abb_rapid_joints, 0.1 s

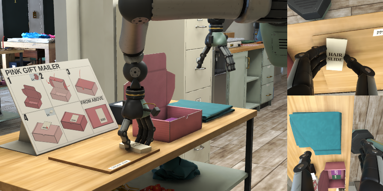R joints 131 53 -135 110 -72 18 -40, 496 -346 218, 0 -1 -100, -100 0 0, 126, tips 0 -75 145, 23 74 147, 0 74 147, -23 74 147. L joints 92 49 -116 106 -65 -6 44, 481 273 31, 1 -1 -100, 20 98 0, 44, tips 0 32 145, 23 -30 146, 0 -30 147, -23 -30 147. Torso joints 753. Camera -315 1409 433, 55 -82 -18, -83 -56 0
T_ROB_R: MoveAbsJ [130.6,52.5,-135.1,109.6,-71.9,17.8,-39.6], vmax, fine, tool0;
T_ROB_R: g_MoveTo 126.1;
T_ROB_R: Set_thumb [0.0,-75.3,145.1];
T_ROB_R: Set_index [23.0,73.7,146.7];
T_ROB_R: Set_middle [0.0,73.7,146.7];
T_ROB_R: Set_ring [-23.0,73.7,146.7];
T_ROB_L: MoveAbsJ [91.9,49.0,-116.4,106.2,-64.7,-6.2,43.9], vmax, fine, tool0;
T_ROB_L: g_MoveTo 43.8;
T_ROB_L: Set_thumb [0.0,31.7,144.5];
T_ROB_L: Set_index [23.0,-29.8,146.3];
T_ROB_L: Set_middle [0.0,-29.8,146.5];
T_ROB_L: Set_ring [-23.0,-29.7,146.6];
Set_torso [752.6];

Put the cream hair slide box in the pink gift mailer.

T_ROB_R: MoveAbsJ [130.9,52.5,-135.0,109.6,-72.2,18.1,-39.7], vmax, fine, tool0;
T_ROB_R: Set_index [23.0,73.6,146.8];
T_ROB_R: Set_middle [0.0,73.6,146.8];
T_ROB_R: Set_ring [-23.0,73.6,146.8];
T_ROB_L: MoveAbsJ [95.3,49.2,-115.9,108.5,-67.3,-4.6,47.3], vmax, fine, tool0;
T_ROB_L: g_MoveTo 28.9;
T_ROB_L: Set_thumb [0.0,10.3,138.7];
T_ROB_L: Set_index [23.0,-17.4,143.4];
T_ROB_L: Set_middle [0.0,-17.3,143.6];
T_ROB_L: Set_ring [-23.0,-17.3,143.7];
Set_torso [750.2];
